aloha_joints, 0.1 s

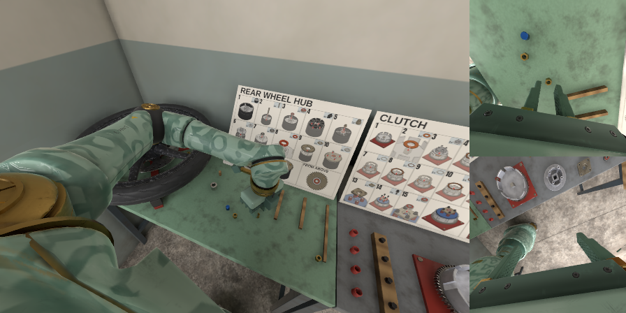R joints 30 137 -22 114 161 -93 29, 313 -477 341, 1 1 -100, 1 -100 -1, 110. L joints 80 38 -92 116 -141 102 119, 406 137 42, -1 0 -100, 95 -31 -1, 27. Torso joints 292. Base. Head 35 45. Camera 151 46 530, 58 41 -71, 57 -82 0
[1.403, 0.672, -1.599, 2.032, -2.453, 1.784, 2.077, 0.24, 0.521, 2.389, -0.387, 1.986, 2.801, -1.630, 0.504, 1.00, 0.292, 0.000, 0.000, 0.000, 0.610, 0.785]

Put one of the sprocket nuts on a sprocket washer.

[1.390, 0.669, -1.600, 2.022, -2.462, 1.776, 2.089, 0.24, 0.521, 2.389, -0.387, 1.986, 2.802, -1.630, 0.504, 1.00, 0.292, 0.000, 0.000, 0.000, 0.607, 0.786]
